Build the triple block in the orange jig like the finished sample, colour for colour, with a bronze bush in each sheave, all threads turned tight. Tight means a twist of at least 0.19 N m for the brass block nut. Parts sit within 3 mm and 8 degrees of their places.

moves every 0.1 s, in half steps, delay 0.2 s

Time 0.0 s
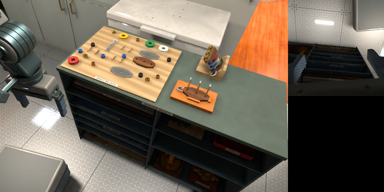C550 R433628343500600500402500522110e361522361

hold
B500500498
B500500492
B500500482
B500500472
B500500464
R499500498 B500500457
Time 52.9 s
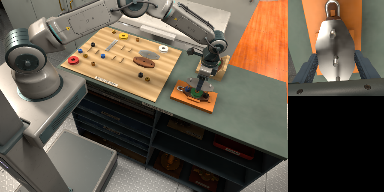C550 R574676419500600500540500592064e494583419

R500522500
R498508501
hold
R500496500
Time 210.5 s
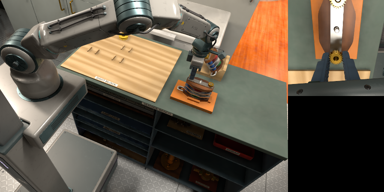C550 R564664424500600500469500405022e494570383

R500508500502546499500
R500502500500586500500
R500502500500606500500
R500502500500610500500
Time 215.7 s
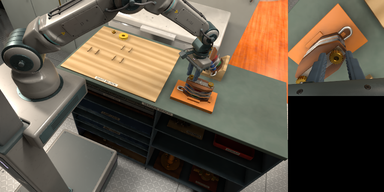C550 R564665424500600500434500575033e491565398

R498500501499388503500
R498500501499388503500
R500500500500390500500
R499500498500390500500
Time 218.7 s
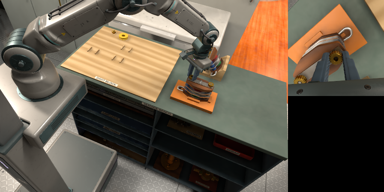C550 R564666424500600500465500594022e490564402

R502498499499610498500e495500526
R502498499500612500500
R502498499500612500500
R502498499499612498500
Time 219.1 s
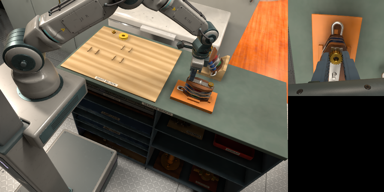C550 R564666424500600500545500589022e489564408

R502498499499612498500
R501498497499612498500
R502496499499610498500
R502496499499610498500
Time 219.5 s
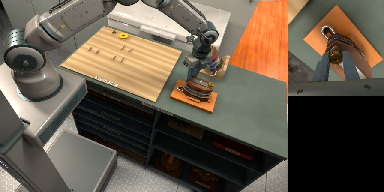C550 R564666424500600500596500528022e487565415

R502496499499612498500
R501496497499612498500
R501496497499606498500
R502496499499582498500
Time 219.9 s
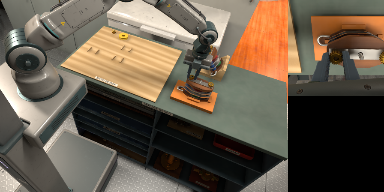C550 R564666424499600500586501449022e486568422

R502496499499554498511
R502496499499530498500
R499496498500514500500
hold
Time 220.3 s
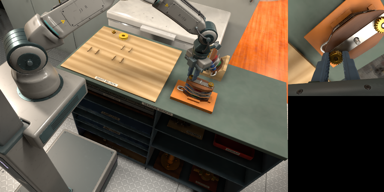C550 R564666424500600500548500412033e485569425

hold
R500502500
hold
hold
hold
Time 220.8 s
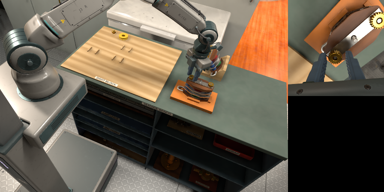C550 R564666424500600501545501411033e485569425

R498500501498454501500e502492484
R498500501498410501500
R499500498500390500500
R499500498500390500500
R500500500500388500500
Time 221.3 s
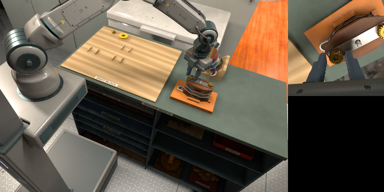C550 R564666424500600500578500437033e486567421

R501500502500388500500
R500500500501388502500
R500500500501390502500
R500500500500390500500
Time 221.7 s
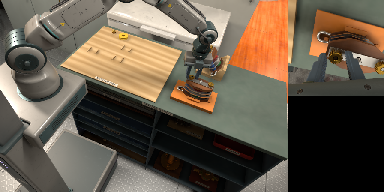C550 R564666424500600500599500514033e487565415

R500500500500388500500
R500500500500388500500
R500500500500390500500
R500500500499390503500
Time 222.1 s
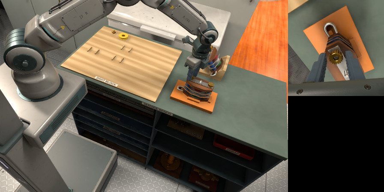C550 R564666424500600500557500582033e488564408

R500498500499388503500
R500500500500388500500e509502462
R497500499500388500500
R497500499500390500500
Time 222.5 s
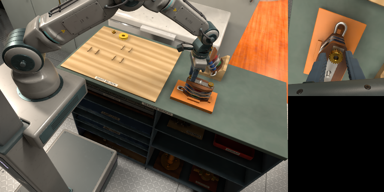C550 R564666424500600500480500598033e490565402

R501502502501390502500
R500502500501388502500
R500500500500388500500
R498498501500388500500
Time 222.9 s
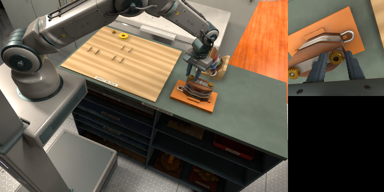C550 R564666424500600500415500552033e492566395

R498500501500390500500
R500502500500390500500
R500502500500388500500
R500500500500388500500e511518466
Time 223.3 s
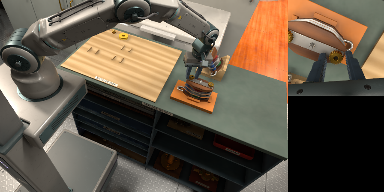C550 R564666424500600500404500473033e493568389

R500498500500394500500
R500500500500418500500
R499500503500446500467
R500500500500472500500
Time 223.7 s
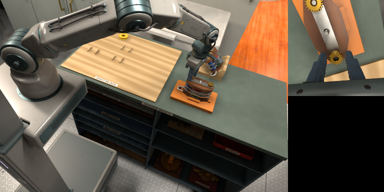C550 R564666424500600500444500417033e494570384

R500500500500486500500
hold
hold
hold
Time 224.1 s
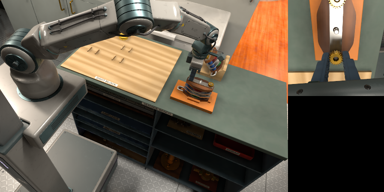C550 R564666424500600500469500405022e495571382

hold
R500500500500546500500
R500500500500592500500
R500500500500610500500
R500500500500610500500
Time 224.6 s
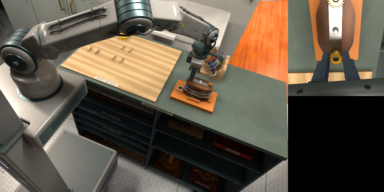C550 R564666424500600500449500414022e494570385

R500500500500612500500
R500500500500612500500
R500500500500612500500
R500498500500612500500e494492524
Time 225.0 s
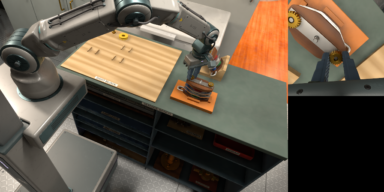C550 R564666424500600500402500479022e493567391

R500498500500612500500
R500498500499610498500
R500498500497610499500
R500498500500612500500
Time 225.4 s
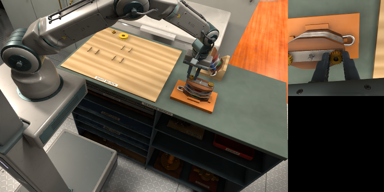C550 R564666424500600501418500557022e491565397

R502498499500612500500
R502498499500612500500
R502498499499612498500
R502498499499610498500
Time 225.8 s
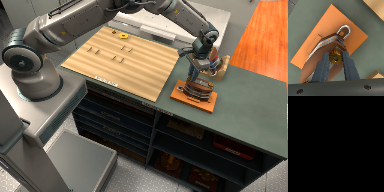C550 R564666424500600500485500599022e490565404

R502498499499610498500e495500526
R502498499499612498500
R502498499499612498500
R502498499499612498500
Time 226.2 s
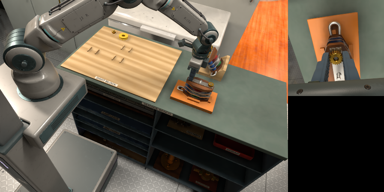C550 R564666424500600500562500578022e488565410

R502496499499612498500
R502496499499610498500
R502496499499610498500
R501496497499612498500
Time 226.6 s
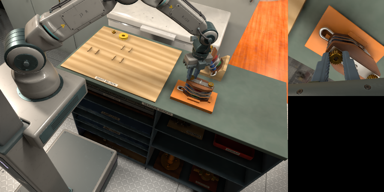C550 R564666424500600500600500508022e487566417

R501496497499612498500
R502496499499606498500
R502496499499582498500
R502496499499554498511
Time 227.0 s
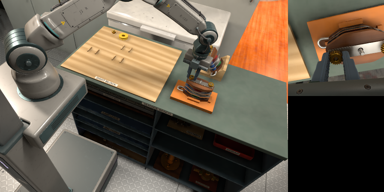C550 R564666424499600500574501433022e485568423

R501496497499530498500
R499496498499514498500
hold
hold
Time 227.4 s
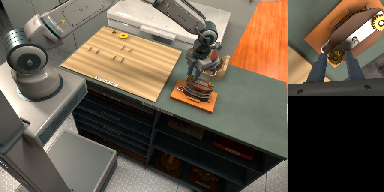C550 R564666424500600500546500411033e485569425

R500502500
hold
hold
hold
R500500500500456500500
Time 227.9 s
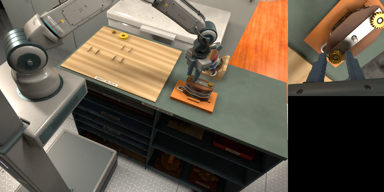C550 R564666424500600500545500411033e485569425

R500500500498410501500e508488471
R499498498498390501500
R500498500501388502500
R500500500501388502500
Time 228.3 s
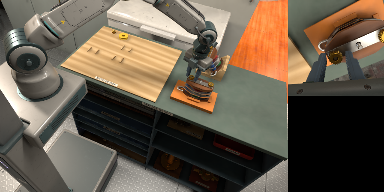C550 R564666424500600499584499445033e486567421

R500500500500388500500
R500500500500390500500
R498500501501390502500
R500500500501388502500
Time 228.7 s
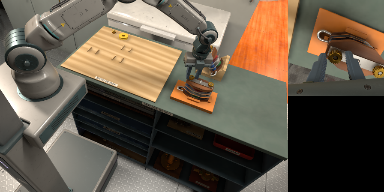C550 R564666424500600500597500524033e487565415

R500500500500388500500
R500500500500390500500
R498500501498390501500
R500500500498388501500
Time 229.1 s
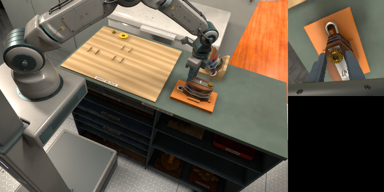C550 R564666424500600500549500587033e489564408

R500500500500388500500
R500500500501388502500
R500500500501390502500e509506462
R500502500500390500500
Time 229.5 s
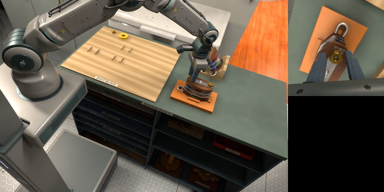C550 R564666424500600500470500595033e490564402

R497502499500388500500
R498500501500388500500
R500500500501390502500
R500500500500390500500
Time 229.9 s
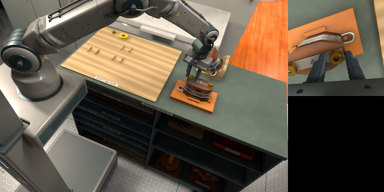C550 R564666424500600500410500543033e492566395

R500500500500388500500
R498500501500388500500
R500500500500388500500e509516467
R500500500500388500500
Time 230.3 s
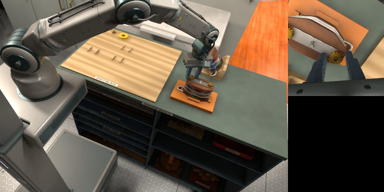C550 R564666424500600500407500464033e493568389

R500500500500394500500
R498500501500418500500
R500500500500446500467
R500500500500472500500
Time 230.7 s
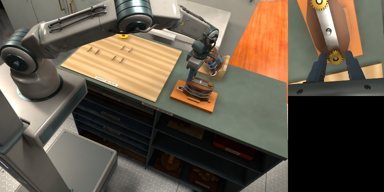C550 R564666424500600500451500413033e494570384

R500500500500488500500
R499500503500496500500
hold
hold
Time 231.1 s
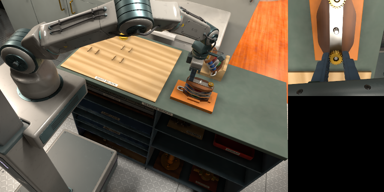C550 R564666424500600500468500405022e495571383

R500500500500544500500
R500500500500590500500
R500500500500610500500
R500500500500612500500
R500500500500612500500e496490523
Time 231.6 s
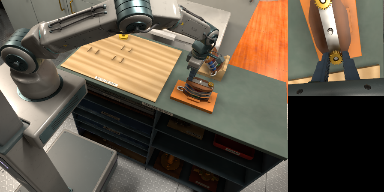C550 R564666424500600500441500420022e494570385

R500500500500612500500
R500500500499612498500
R501500502499612498500
R501500502500612500500
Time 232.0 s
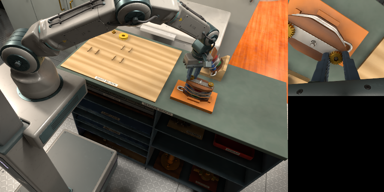C550 R564666424500600501400500499022e492567392

R500500500500610500500
R502500499500610500500
R502500499500612500500
R502498499499612498500
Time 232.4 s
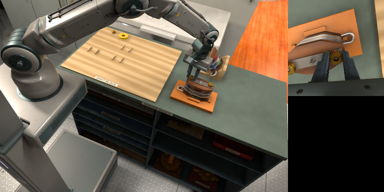C550 R564666424500600500431500572022e491565399

R502498499499612498500e493496526
R502498499500612500500
R502498499500612500500
R502498499499610498500
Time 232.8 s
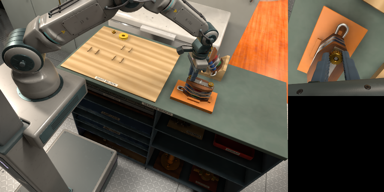C550 R563666424500600500506500600022e489565405

R502498499499610498500
R502498499499612498500
R502498499499612498500
R502498499499612498500
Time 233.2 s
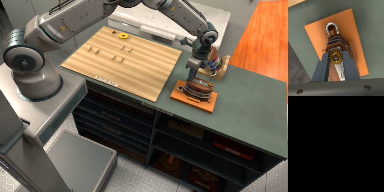C550 R563666424500600500577500564022e488565412

R501498497499612498500
R501498497500612500500
R502498499499610498500
R502498499499610498500e495508526
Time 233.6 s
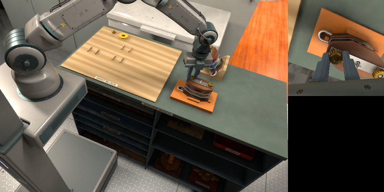C550 R564667424500600500599500487022e486567419

R501496497499606498500
R501496497499584498500
R502496499499554498511
R502496499500530500500
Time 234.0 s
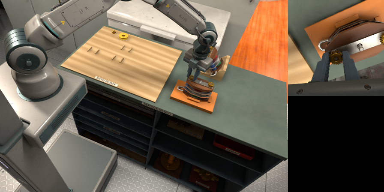C550 R564667424500600500562501421022e485569424

R499498498500514500500
hold
hold
hold
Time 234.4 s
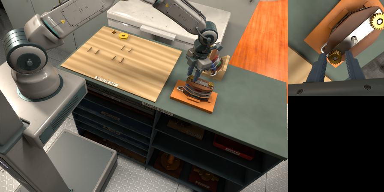C550 R564666424500600501545501411033e485569424

hold
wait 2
R500500500498454501500
R500500500498408501500
R500500500500390500500
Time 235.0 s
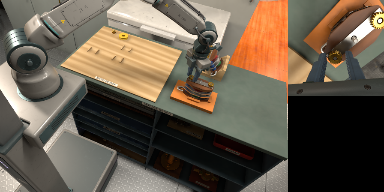C550 R564666424500600500548500412033e485569424

R499500498500388500500
R498500501501388502500
R498500501501388502500
R500500500500388500500
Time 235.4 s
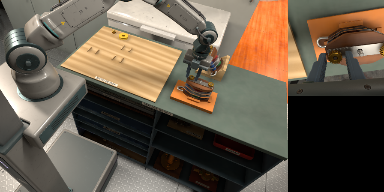C550 R564666424500600500597500474033e486566418

R500500500500388500500
R500500500500388500500e509494462
R500500500500388500500
R500500500500388500500
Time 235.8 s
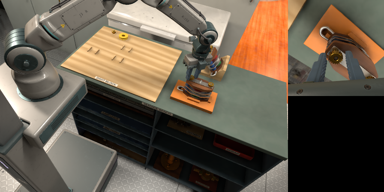C550 R564666424500600500590500544033e487565413

R498500501498388501500
R500500500498388501500
R500500500501388502500
R500500500501388502500
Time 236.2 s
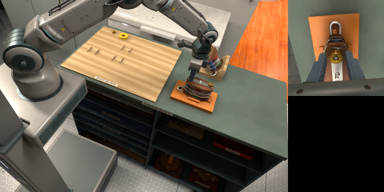C550 R564666424501600500519500598033e489564405

R500500500500388500500
R498500501500388500500
R498502501500388500500
R500502500500388500500e510510464
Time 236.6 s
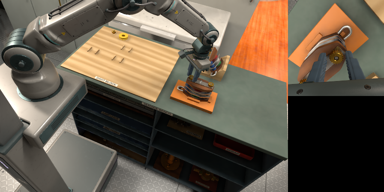C550 R564666424500600500440500580033e491565398

R500500500498388501500
R500498500498388501500
R498500501501392502500
R500502500501418502500
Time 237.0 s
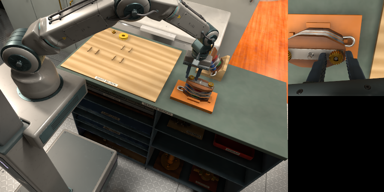C550 R564666424500600500401500511033e493567392

R499500498500446500467
R501498502500470500500
R500498500500486500500
hold
